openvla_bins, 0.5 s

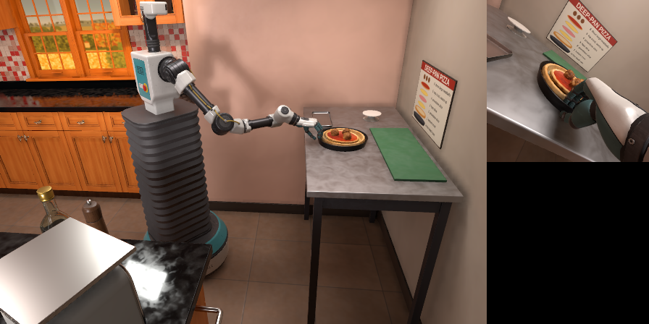R 383 -134 1768, 48 80 36, 87 -37 -32, 12, tips 15 33 124, 21 61 125, 4 60 125, -12 61 122, -28 62 109. Base. Camera 740, -5 -89 -46

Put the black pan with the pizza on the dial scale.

128 128 128 128 128 128 7 128 132 128 128 128 128 128 129 128 128 130 128 128 127 128 128 128 128
